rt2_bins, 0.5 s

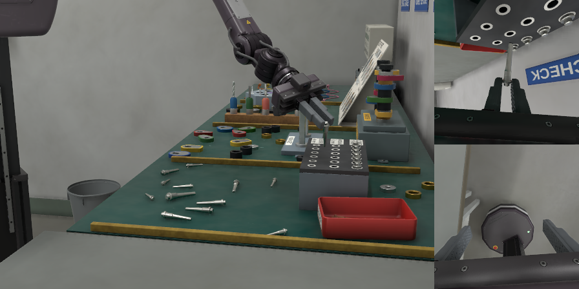R 404 -215 1004, 0 0 -100, -41 -91 0, 110. L 475 579 1085, 87 2 -49, 11 97 22, 13. Base. Camera 1348 -226 1311, -83 51 -23, 53 85 -1

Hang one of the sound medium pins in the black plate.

0 128 128 128 128 128 128 0 162 122 116 80 95 148 255 128 128 128
